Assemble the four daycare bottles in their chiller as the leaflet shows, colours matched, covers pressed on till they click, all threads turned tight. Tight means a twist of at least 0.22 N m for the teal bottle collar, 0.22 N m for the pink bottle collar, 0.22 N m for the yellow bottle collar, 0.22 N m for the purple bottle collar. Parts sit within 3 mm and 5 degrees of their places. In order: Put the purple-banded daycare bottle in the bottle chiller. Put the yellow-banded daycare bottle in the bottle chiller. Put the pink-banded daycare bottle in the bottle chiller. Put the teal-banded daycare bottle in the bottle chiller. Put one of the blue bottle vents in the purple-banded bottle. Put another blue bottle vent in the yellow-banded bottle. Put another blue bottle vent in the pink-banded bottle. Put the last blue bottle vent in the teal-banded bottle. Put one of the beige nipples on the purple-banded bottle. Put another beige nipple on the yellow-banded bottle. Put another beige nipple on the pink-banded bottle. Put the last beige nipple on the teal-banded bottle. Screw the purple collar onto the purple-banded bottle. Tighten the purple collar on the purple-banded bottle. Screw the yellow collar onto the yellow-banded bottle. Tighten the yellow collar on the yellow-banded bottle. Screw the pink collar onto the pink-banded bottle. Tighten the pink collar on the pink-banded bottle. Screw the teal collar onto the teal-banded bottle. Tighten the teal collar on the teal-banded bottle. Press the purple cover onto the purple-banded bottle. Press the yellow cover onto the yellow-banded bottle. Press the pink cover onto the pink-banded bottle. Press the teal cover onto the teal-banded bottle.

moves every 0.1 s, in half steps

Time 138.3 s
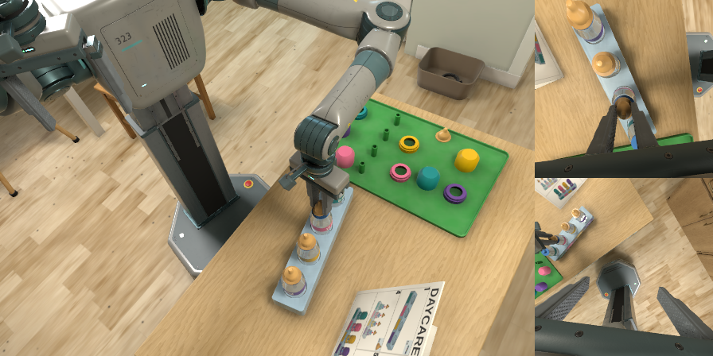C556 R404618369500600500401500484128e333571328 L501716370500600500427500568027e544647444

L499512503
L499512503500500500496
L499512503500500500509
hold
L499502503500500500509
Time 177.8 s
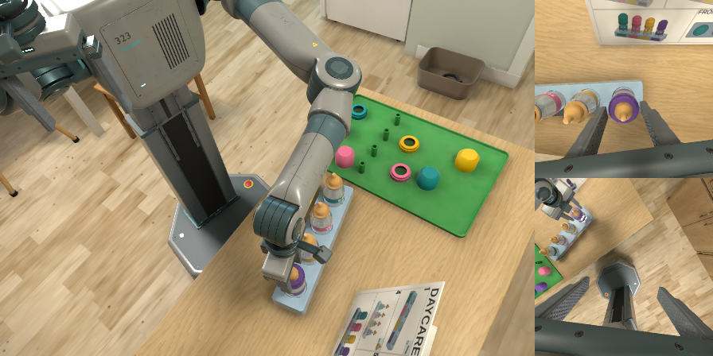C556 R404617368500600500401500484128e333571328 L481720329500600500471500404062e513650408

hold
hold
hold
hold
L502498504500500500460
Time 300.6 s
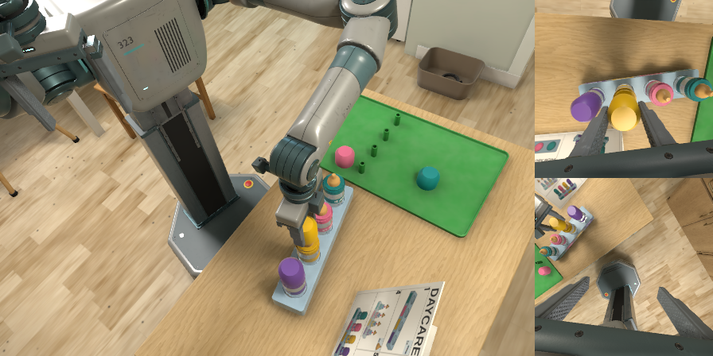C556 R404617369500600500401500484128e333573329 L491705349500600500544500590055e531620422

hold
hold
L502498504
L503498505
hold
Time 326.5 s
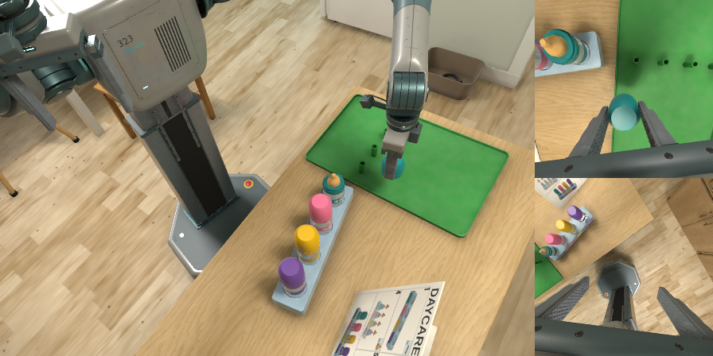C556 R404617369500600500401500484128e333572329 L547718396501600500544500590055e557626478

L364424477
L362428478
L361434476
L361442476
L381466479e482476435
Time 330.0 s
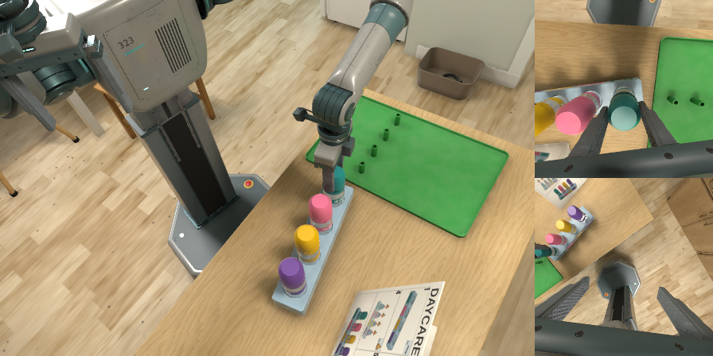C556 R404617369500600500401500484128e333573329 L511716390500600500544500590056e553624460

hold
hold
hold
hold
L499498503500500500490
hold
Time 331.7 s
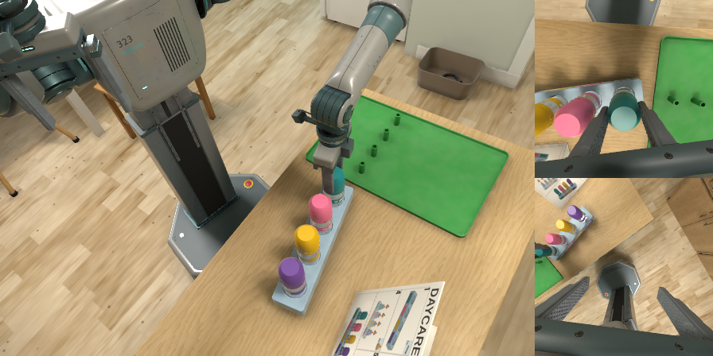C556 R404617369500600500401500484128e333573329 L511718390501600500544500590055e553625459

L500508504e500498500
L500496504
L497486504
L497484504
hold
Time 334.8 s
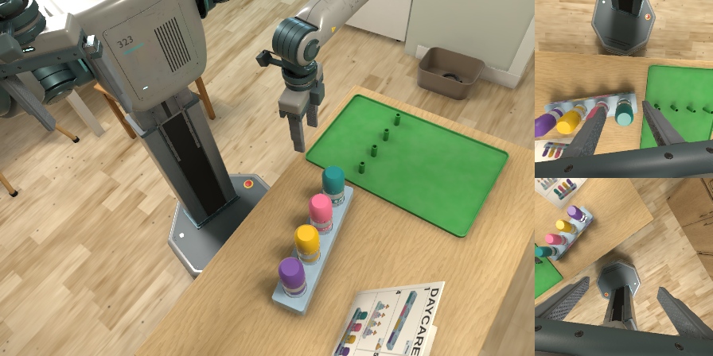C556 R404617369500600500401500484128e333573329 L496683400500600500544500590069e551603463

hold
hold
hold
hold
L498498501
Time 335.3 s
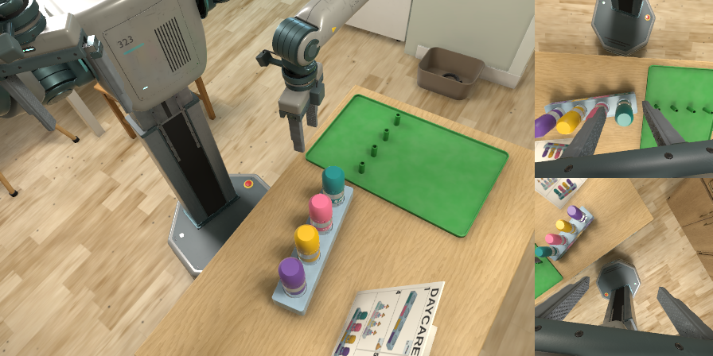C556 R404617369500600500401500484128e333572329 L496683400500600500544500590069e551603463

hold
hold
hold
hold
hold
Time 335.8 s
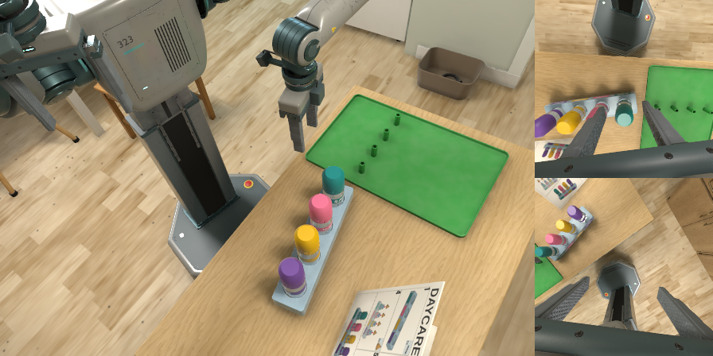C556 R404617369500600500401500484128e333572329 L496683400500600500544500590069e551603463

done
